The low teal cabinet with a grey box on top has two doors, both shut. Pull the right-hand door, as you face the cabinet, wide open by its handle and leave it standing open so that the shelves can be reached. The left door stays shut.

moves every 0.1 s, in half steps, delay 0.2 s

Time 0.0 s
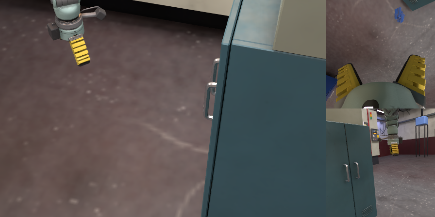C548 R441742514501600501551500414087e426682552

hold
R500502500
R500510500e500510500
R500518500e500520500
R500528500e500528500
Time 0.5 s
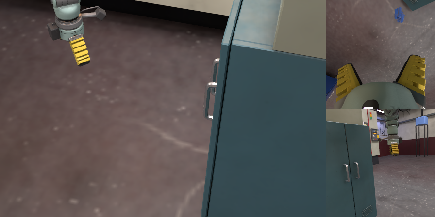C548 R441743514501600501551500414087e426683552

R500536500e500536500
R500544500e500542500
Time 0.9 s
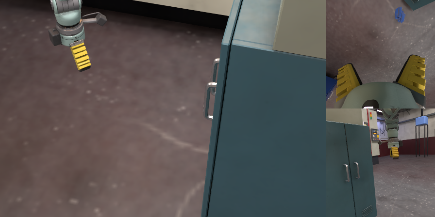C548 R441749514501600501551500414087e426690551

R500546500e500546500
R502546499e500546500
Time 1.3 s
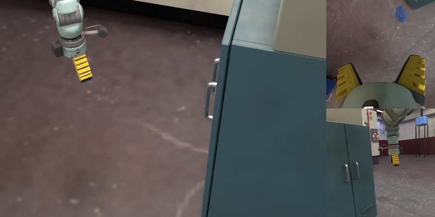C548 R441760514501600501551500414087e427700551

R500546500e500546500
R500546500e500546500
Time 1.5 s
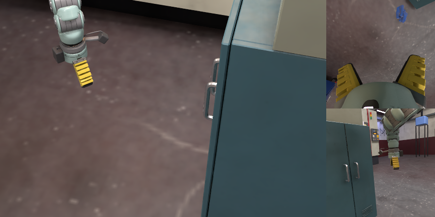C548 R441765514501600501551500414087e427705551

R500546500e500546500
R500546500e500546500
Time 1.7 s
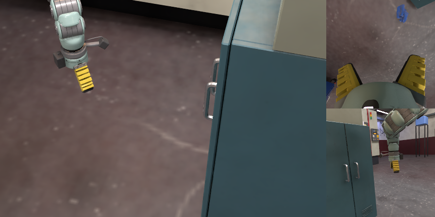C548 R441770514501600501551500414087e427710551

R500546500e500546500
R500544500e500546500
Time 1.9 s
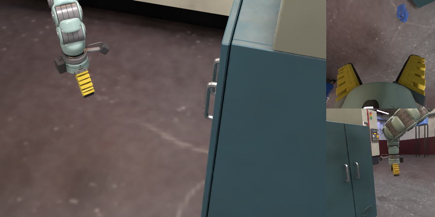C548 R441775514501600501551500414087e427715551

R500544500e500546500
R500544500e500544500
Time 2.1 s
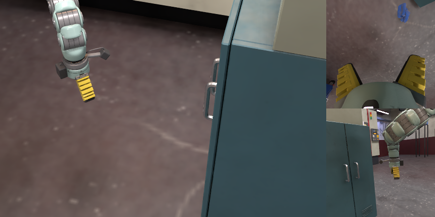C548 R441781514501600501551500414087e427720551

R500544500e500544500
R500544500e500544500
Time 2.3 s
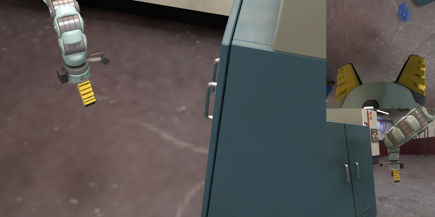C548 R441784514501600501551500414087e427725551

R500546500e500544500
R500542500e500542500
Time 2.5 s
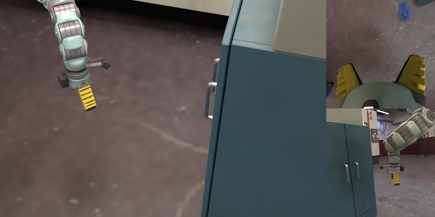C548 R441790514501600501551500414087e427730551

R500540500e500542500
R500542500e500544500
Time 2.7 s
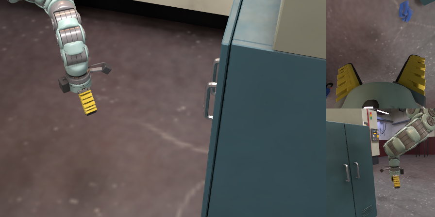C548 R441794514501600501551500414087e427734551

R500544500e500544500
R500540500e500542500
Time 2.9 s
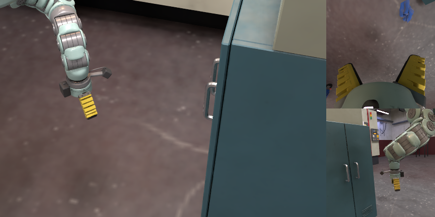C548 R441799514501600501551500414087e427739551

R500532500e500538500
R500522500e500528500
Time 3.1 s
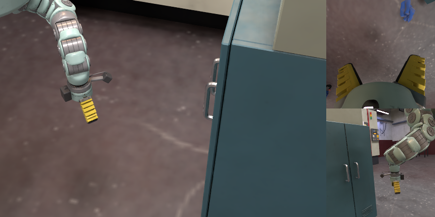C548 R441804514501600501551500414087e427743551

R500512500e500514500
hold
